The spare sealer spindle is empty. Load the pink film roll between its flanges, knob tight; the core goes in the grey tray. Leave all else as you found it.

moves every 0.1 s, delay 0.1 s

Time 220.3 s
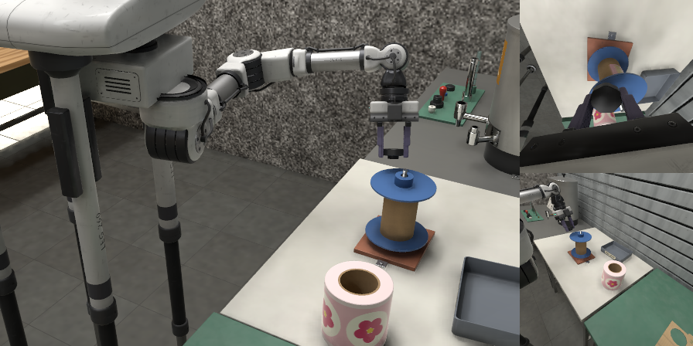C529 R579662574501593462598491482047e490622611

R481514553513509498500
R481520551513510498500
R484532542513510498500e480505506
R488543533513510498500e484509505
R493550523513509499500e491511502
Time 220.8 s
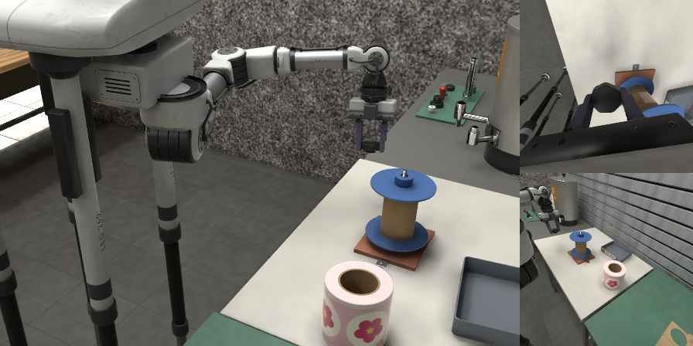C529 R570675597500599483593494464047e480624614

R495554517513508499500
R497556510511505499500
R499552505508502499500e501518499
R499545502504500500500e502515499
R500534500
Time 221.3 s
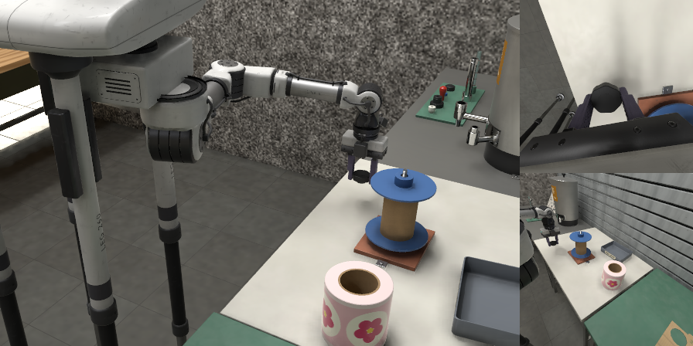C529 R569701602500600500590500456047e479632614

R500520500
hold
R500500500
R500500500
hold
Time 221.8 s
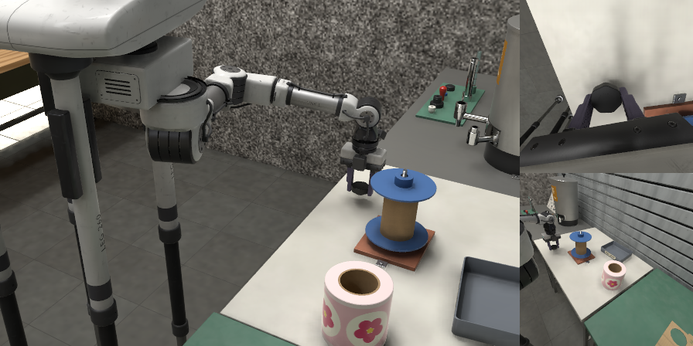C529 R569706602500600500590500457047e480635614

R500503500
R499508500
R500512500
R500513500
R500511500
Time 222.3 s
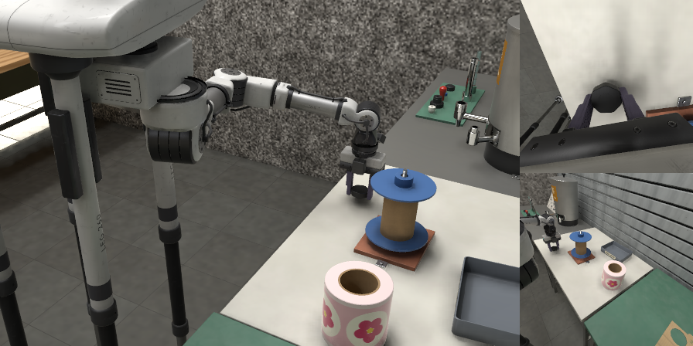C529 R569710602500600500590500457047e480637614

R500508500
R500504500500500500517
hold
hold
hold
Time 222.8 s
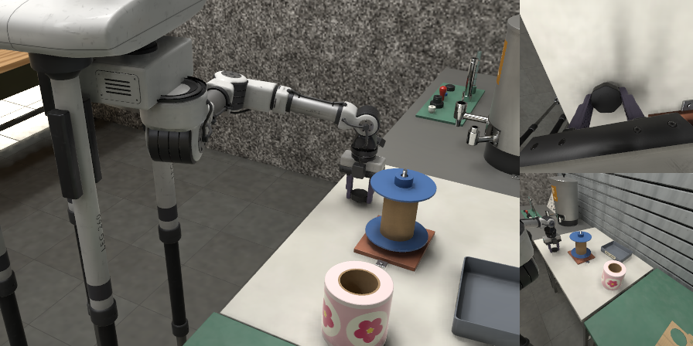C529 R569712602500600500590500457048e480638614

hold
hold
hold
hold
R500487500
R500472500
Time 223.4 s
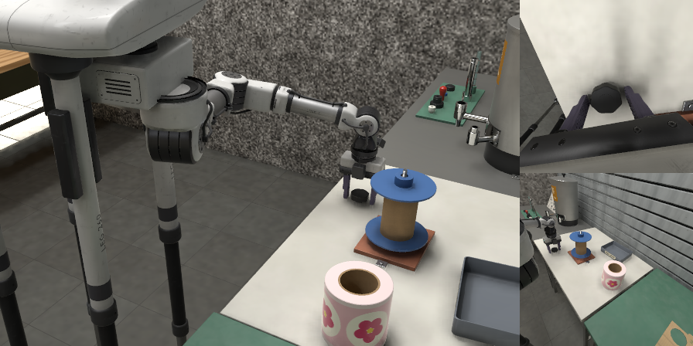C529 R569711602500600500590500457064e480638614

R501456498e499475502
R502448493
R504445487
R505447481e506472498
R507448478
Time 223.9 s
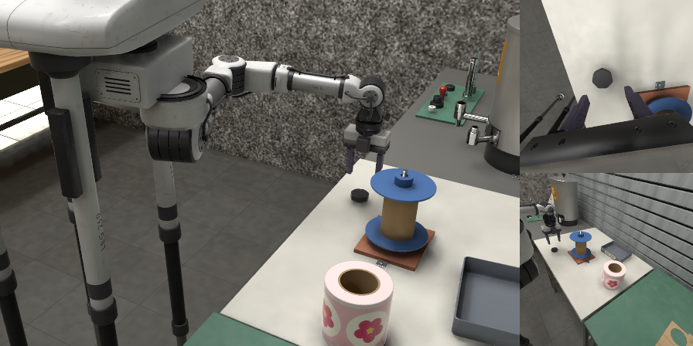C529 R571686597500600500590499457064e481625614

R508448476
R509451472
R510454468e517474491
R511460461
R513467456
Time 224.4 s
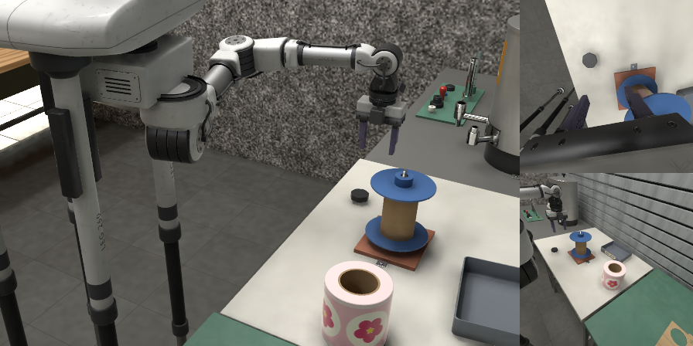C529 R575662582500600500590500457064e488612610

R514477451500500500500
R515485449e531487482
R515495448
R514505452500500500500
R510521466
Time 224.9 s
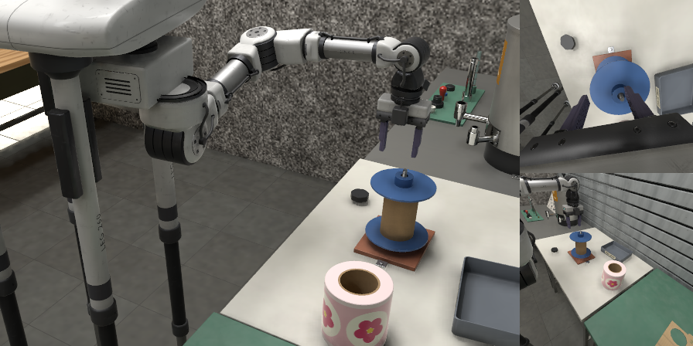C529 R582656557500600500590500457064e503608602

R506533481
R502533493e505514500
R500525497e502510501
R500513500e500504501
hold
